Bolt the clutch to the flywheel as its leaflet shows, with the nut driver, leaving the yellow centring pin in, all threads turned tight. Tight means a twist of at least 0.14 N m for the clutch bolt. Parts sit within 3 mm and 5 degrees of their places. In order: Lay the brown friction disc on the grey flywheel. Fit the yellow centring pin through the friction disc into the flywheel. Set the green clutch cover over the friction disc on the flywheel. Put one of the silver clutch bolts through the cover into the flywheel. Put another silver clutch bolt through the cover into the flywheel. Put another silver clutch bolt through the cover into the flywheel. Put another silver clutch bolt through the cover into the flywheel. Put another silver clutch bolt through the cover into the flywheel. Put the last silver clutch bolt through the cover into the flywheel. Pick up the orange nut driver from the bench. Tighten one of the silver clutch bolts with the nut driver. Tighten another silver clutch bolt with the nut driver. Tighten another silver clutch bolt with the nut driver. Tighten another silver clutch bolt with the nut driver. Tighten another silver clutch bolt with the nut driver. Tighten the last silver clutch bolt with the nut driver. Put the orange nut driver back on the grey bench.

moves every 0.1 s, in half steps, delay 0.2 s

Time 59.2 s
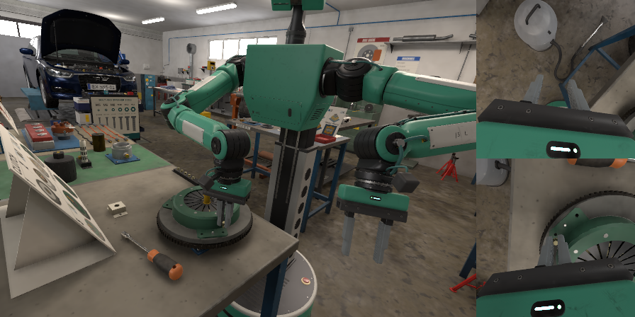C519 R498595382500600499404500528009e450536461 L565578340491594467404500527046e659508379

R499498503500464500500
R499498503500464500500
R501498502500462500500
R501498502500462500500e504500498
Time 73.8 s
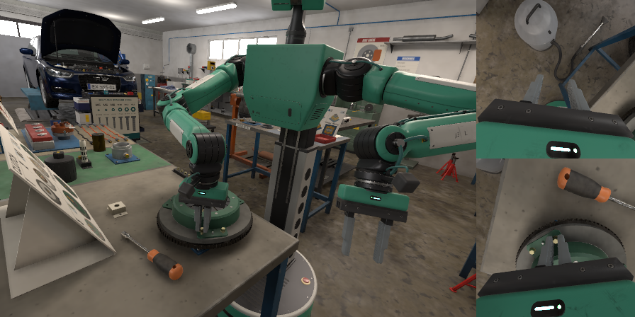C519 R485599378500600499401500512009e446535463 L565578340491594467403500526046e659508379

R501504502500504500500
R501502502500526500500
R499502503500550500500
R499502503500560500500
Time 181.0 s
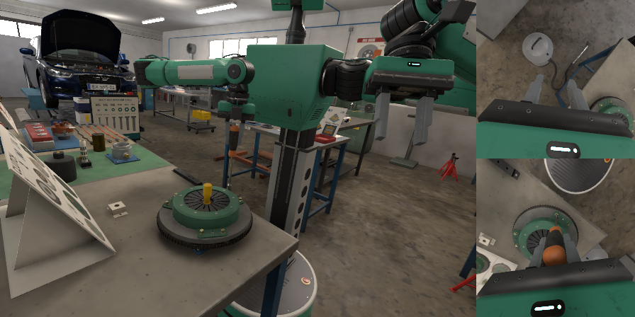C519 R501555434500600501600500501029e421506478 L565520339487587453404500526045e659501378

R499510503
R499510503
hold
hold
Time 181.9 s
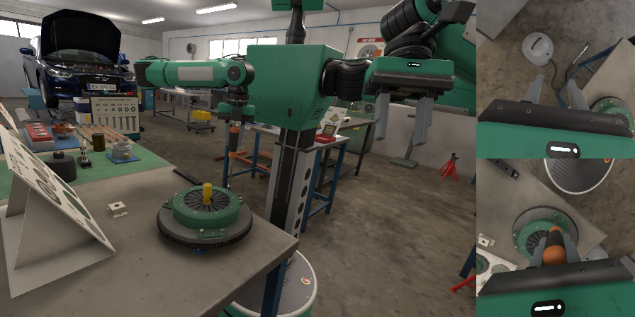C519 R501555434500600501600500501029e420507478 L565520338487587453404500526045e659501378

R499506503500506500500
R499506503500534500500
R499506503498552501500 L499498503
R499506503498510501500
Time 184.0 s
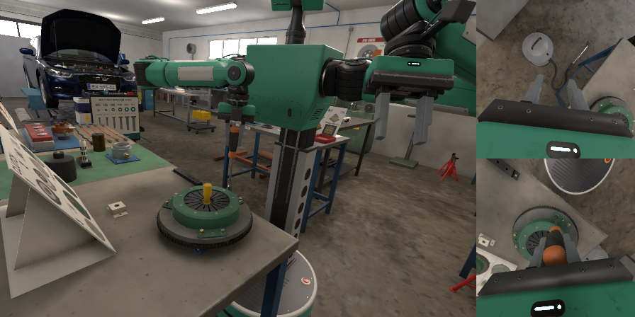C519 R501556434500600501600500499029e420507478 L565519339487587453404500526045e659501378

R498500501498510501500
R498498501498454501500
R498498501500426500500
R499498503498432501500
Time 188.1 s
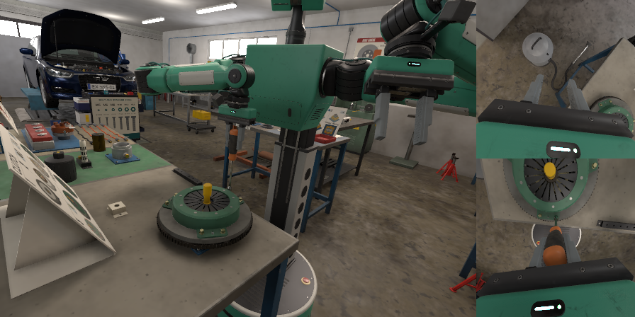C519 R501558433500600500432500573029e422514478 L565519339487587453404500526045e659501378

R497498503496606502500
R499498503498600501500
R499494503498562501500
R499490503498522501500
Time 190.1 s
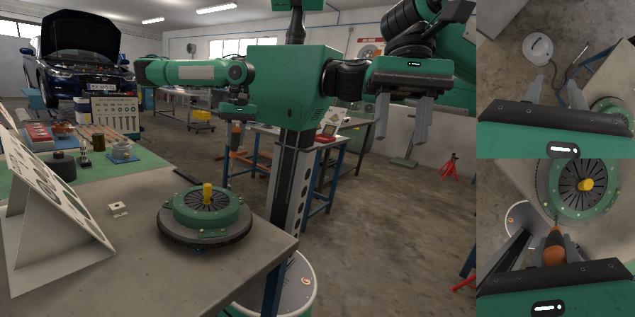C519 R502555434500600500411500454029e421505477 L565519339487587453404500526045e659501378

R500498504500396500500e498488501
R501498506500396500500
R498498505500396500500
R498498505502396499500
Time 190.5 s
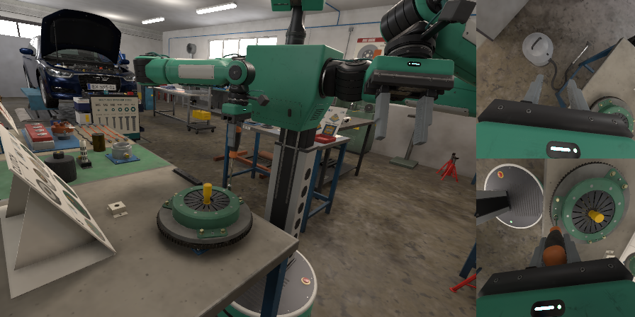C519 R502555434501600500479500402029e420503478 L565519339487587453404500526045e659501378

R497498503503396501500
R497498503501396502500
R499498503500396500500
R499498503500396500500
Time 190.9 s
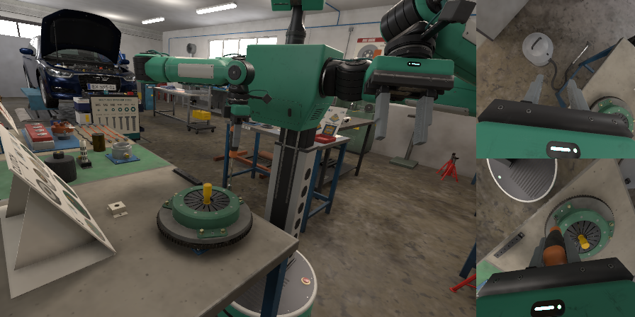C519 R501555434500600501546501411029e420502478 L565519339487587453404500526045e659501378

R497498503500396500500
R497498503503396501500
R498498501503396501500
R500498500500400500500
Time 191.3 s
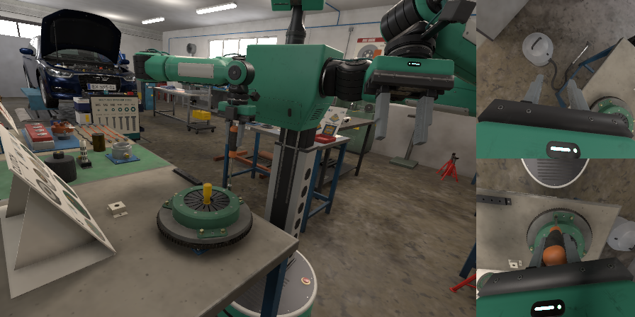C519 R501555434500600500595500470029e420501478 L565519339487587453404500526045e659501378

R499498503500418500500
R499498503500440500500
R499500503500468500500
R499504503
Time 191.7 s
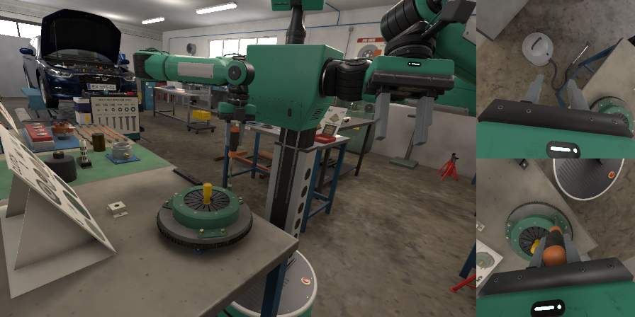C519 R501555434500600501592500539029e420500478 L565519339487587453404500526045e659501378

R499508503500498500500
R499510503
hold
hold
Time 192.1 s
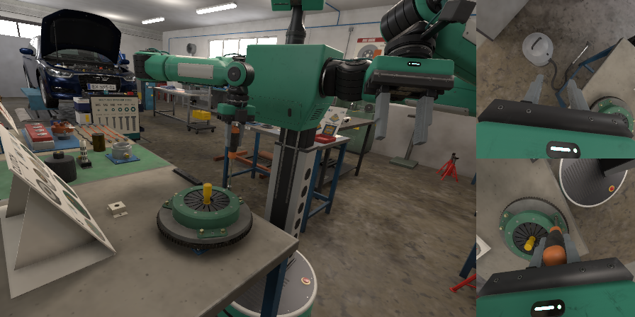C519 R501557434500600501590499544029e420501478 L565519339487587453404500526045e659501378

hold
R500498504498546501500e500496500
R501498506498590501500
R502498504498606501500
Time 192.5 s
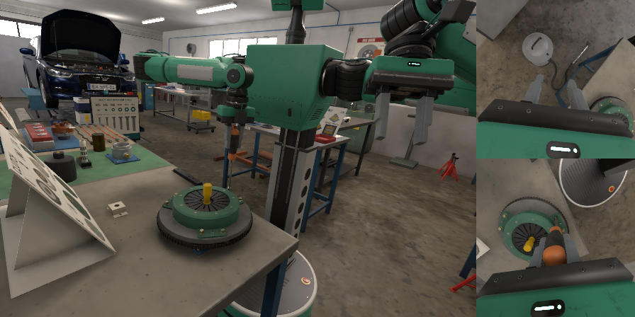C519 R501558434500600501592499540029e420501478 L565519339487587453404500526045e659500378

R502498504498608501500
R502498504498608501500
R502498504498608501500
R501498502498608501500
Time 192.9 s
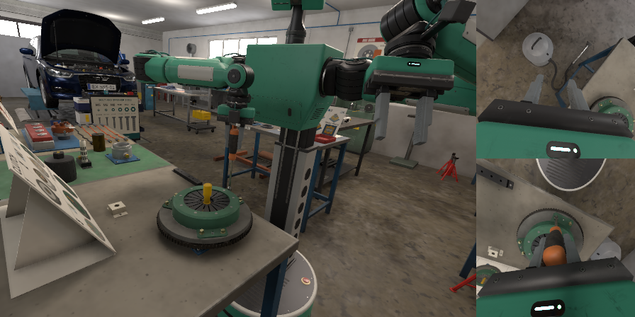C519 R501558434500600501593500462029e420503478 L565520339487587453404500526045e659500378

R503498501498608501500
R503498501498608501500
R503498501497608499500
R501498502497608499500
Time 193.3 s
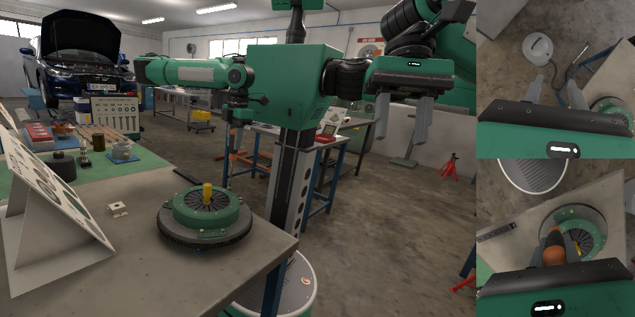C519 R502558434500600501536501407029e421505477 L565519339487587453404500526045e659500378

R501498502497608499500e502502499
R500498500497608499500
R502498499497608499500
R500498500497606499500
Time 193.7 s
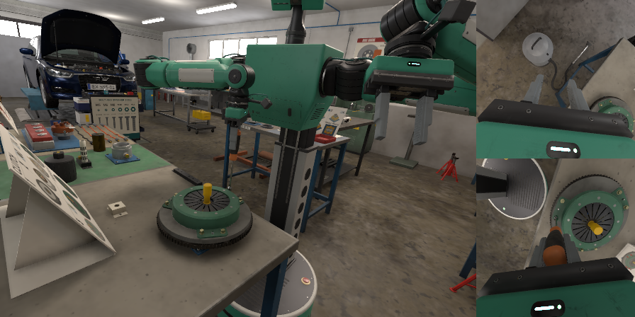C519 R502558434501600501457501410029e421507478 L565520339487587453404500526045e659501378

R500498500496608500500
R500498500496608500500
R498498501496608500500
R497498499497608499500
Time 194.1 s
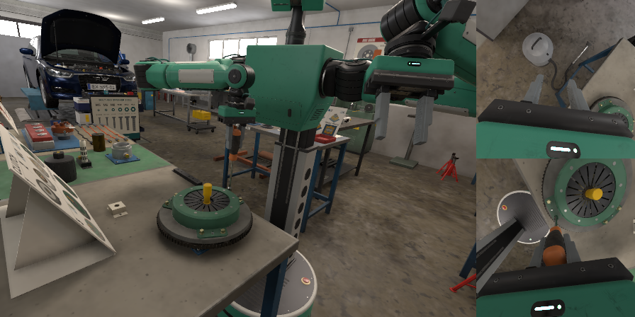C519 R502558434500600500405500469029e421509478 L565519339487587453404500526045e659501378

R497498499497608499500
R498498501496608502500
R499498503496608502500
R497498503496608502500
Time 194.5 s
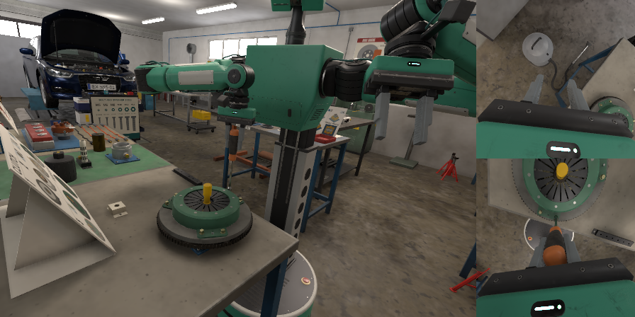C519 R501558433500600501418500557029e422512478 L565519339487587453404500526045e659501378

R497498503496608500500
R497498503496608500500
R497498503498600501500
R498494501498562501500
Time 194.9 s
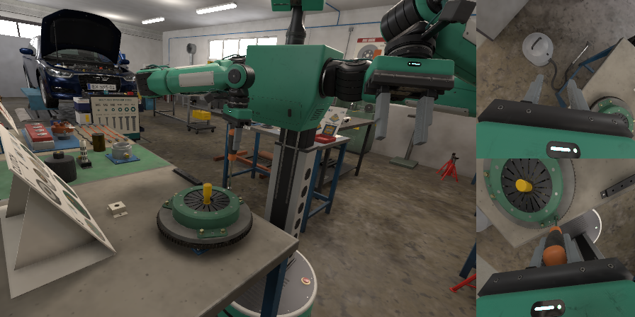C519 R501558434500600500485500599029e422516478 L565519339487587453404500526045e659501378

R499490503498522501500
R499486503e497484499
R499486503498494501500e496462495
R501492502498456501500e492456497
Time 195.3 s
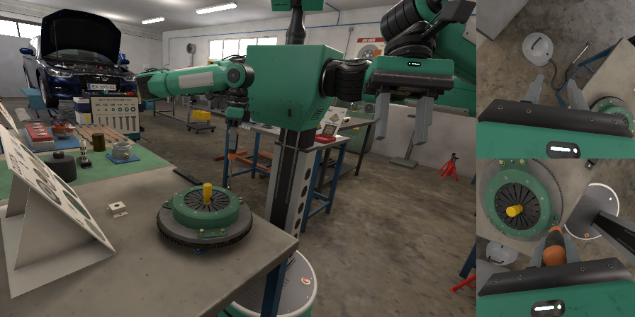C519 R501557434500600501512499599029e422516478 L565519339487587453404500526045e659501378

R501496502500416500500
R501496502500400500500
R503498501500398500500
R503498503500396500500
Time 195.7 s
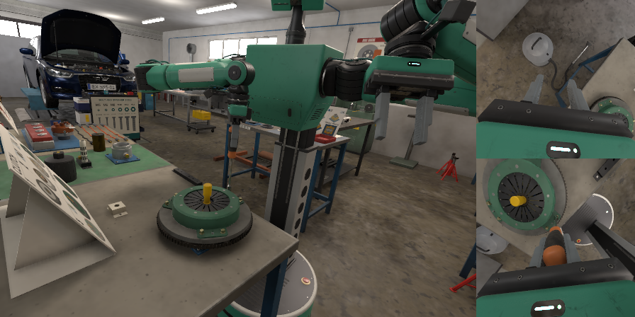C519 R501555433500600500471500596029e421509478 L565519339487587453404500526045e659501378

R502498504501398502500
R502498504501396502500
R503498503502396499500
R502498504502398499500
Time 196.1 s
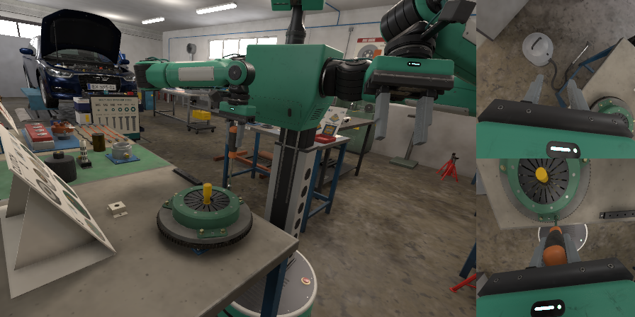C519 R501555433499600499412500548029e421507477 L565519339487587453404500526045e659501378

R500498504500398500500
R501498506500394500500
R501498506500394500500
R503498505500396500500
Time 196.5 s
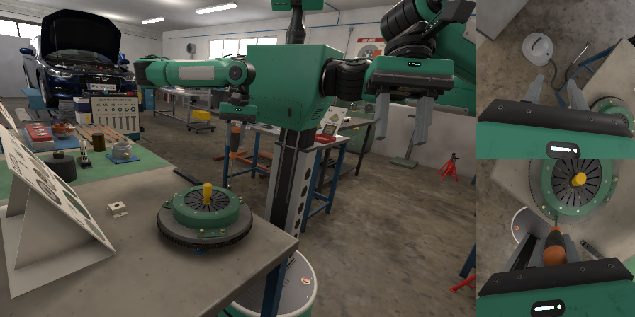C519 R502555433500600500407500463029e421506477 L565519339487587453404500526045e659501378

R500498504502396499500
R500498504503396501500
R498498505501396502500
R498498505500396500500
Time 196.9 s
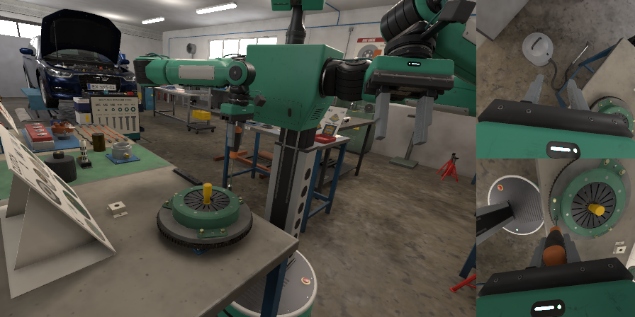C519 R502556434501600500461501408029e421504477 L565519339487587453404500526045e659501378

R498496505502396499500
R498496505502398499500e498486501
R500498504500396500500
R499498503500396500500
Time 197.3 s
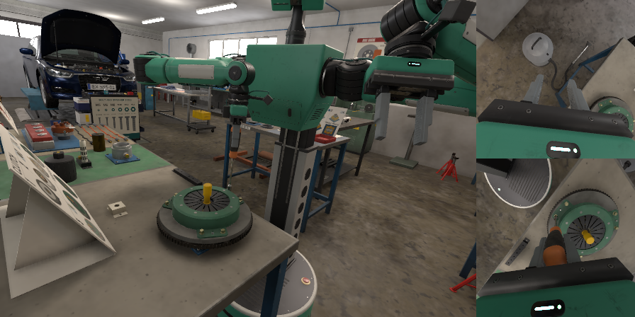C519 R501555434501600501537501407029e420502478 L565519339487587453404500526045e659501378

R497498503501396502500
R497498503501396502500
R497498503500396500500
R496498502502396499500
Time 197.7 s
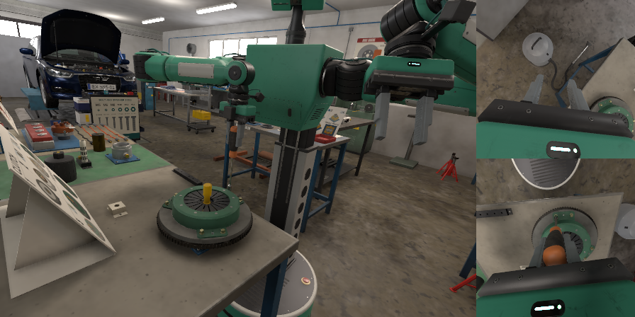C519 R501555434500600501588500452029e420500478 L565519339487587453404500526045e659501378

R496498502503398501500
R499498503501418502500
R501498502500442500500
R501500502500468500500
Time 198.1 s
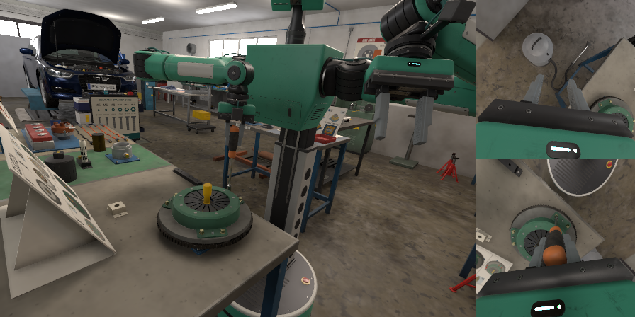C519 R501555434500600501597500525029e420500478 L565519339487587453404500526045e659501378

R499504503
R499508503
R499510503
R499512503
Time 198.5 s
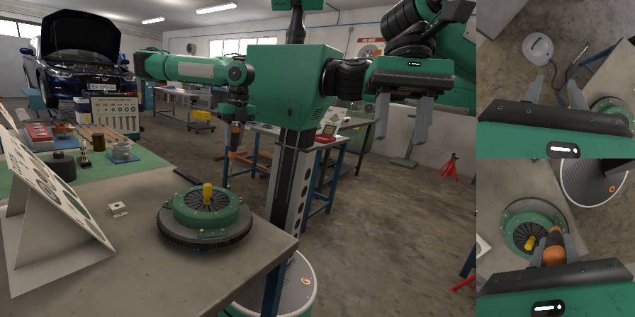C519 R501556434499600501590500544029e420500478 L565519339487587453404500526045e659500378

hold
hold
R499504503
R500496504
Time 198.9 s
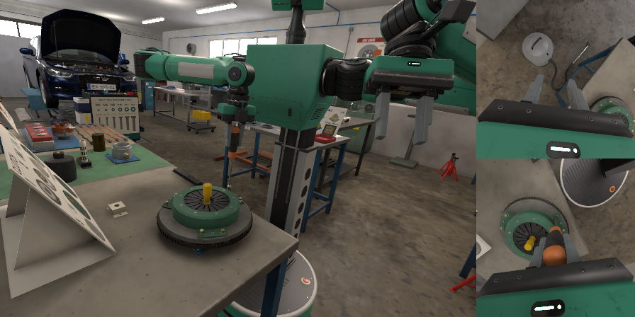C519 R501556434499600501590500544029e420500478 L565519339487587453404500526045e659501378

R502496504
R503500503
R503506503
R502510504
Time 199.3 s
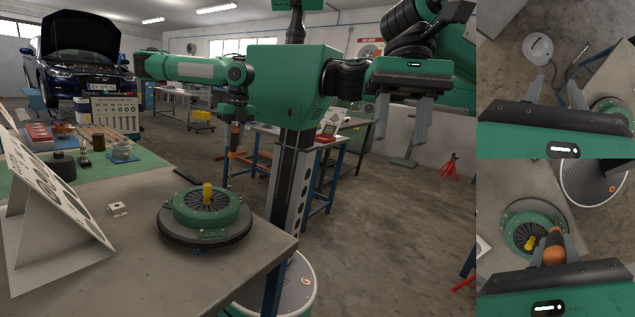C519 R501556434499600501590500544029e420500477 L565520338487587453404500527045e659501378

R501512502499500498500
R499512503
hold
hold
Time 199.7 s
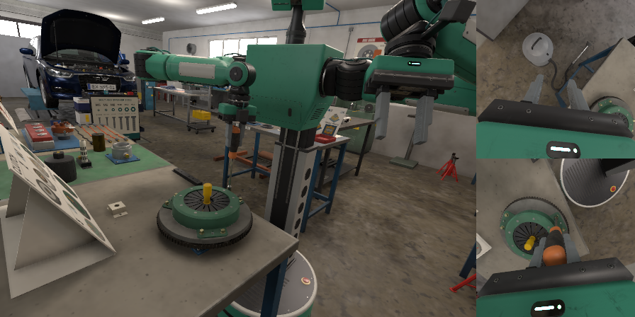C519 R501556434499600501590501544029e420500477 L565519339487587453404500526045e659500378

R502504504
R502496504
hold
R502500504
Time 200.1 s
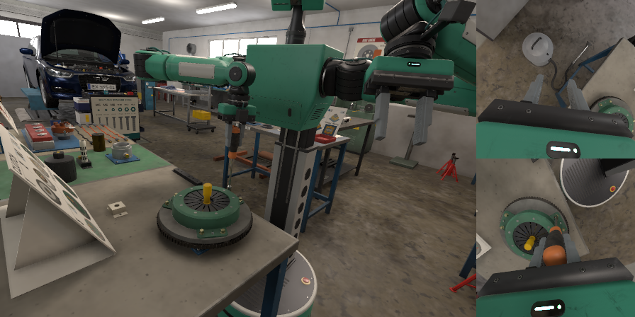C519 R501556434499600501590501544029e420500477 L565520339487587453404500526045e659501378

R502506504
R502510504
hold
R499512503
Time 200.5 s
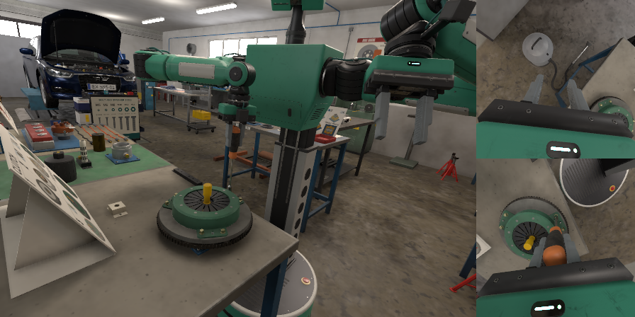C519 R501556434499600500590501544029e421500477 L565519339487587453404500526045e659500378

hold
hold
R500504504
R500496504
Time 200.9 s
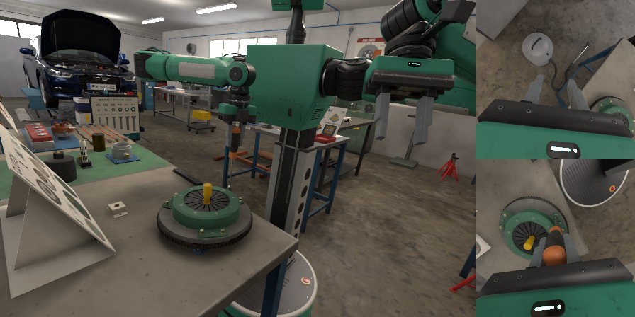C519 R501556434499600500590501544029e421500477 L565519339487587453404500526045e659501378

hold
R498500505
R498504505
R500506504500504500500
